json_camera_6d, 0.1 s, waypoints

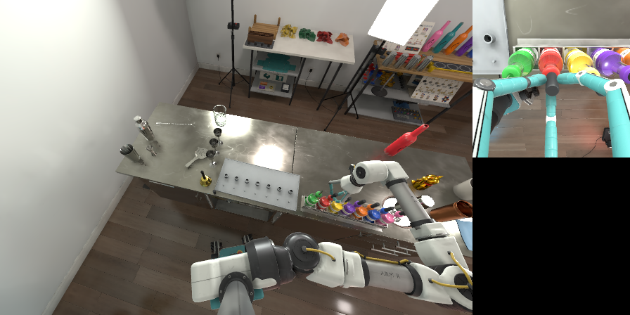R 505 195 931, 2 49 87, 71 61 -36, 16, tips 0 -14 199, 13 8 200, -12 7 199. Base. Camera 1145, -1 -50 -87
{"arm": {"position": [0.505, 0.195, 0.931], "rotation": [0.706, -0.625, 0.333, 0.708, 0.608, -0.360], "gripper": 0.016, "thumb": [0.000, -0.014, 0.199], "index": [0.013, 0.008, 0.200], "middle": [-0.012, 0.007, 0.199]}, "base": [0.000, 0.000, 0.000]}

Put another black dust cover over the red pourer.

{"arm": {"position": [0.500, 0.175, 0.899], "rotation": [0.706, -0.625, 0.333, 0.708, 0.608, -0.359], "gripper": 0.033, "thumb": [0.000, -0.023, 0.199], "index": [0.020, 0.012, 0.199], "middle": [-0.020, 0.012, 0.199]}, "base": [0.000, 0.000, 0.000]}
